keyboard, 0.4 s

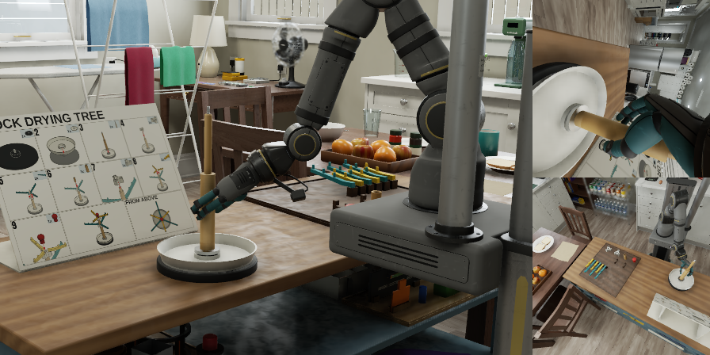R -97 386 1469, -58 67 47, -63 0 -78, 38, tips 13 14 105, 17 64 105, 4 65 105. Base. Camera 495, 0 21 98, 100 -2 0

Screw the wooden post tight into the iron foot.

> d1 r1 w2 q32
